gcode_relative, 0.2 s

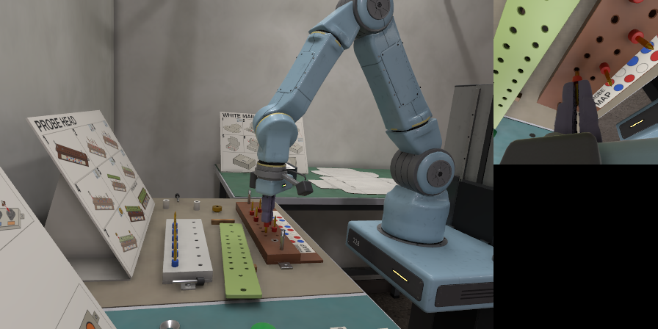R 468 36 68, 0 0 -100, -71 -71 0, 3. Base. Camera 680 713 306, -22 -96 -17, -97 22 7

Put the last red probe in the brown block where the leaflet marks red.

G91 G1 X0.3 Y1.1 Z-7.6 A0.0 B0.0 C0.0 S0.0
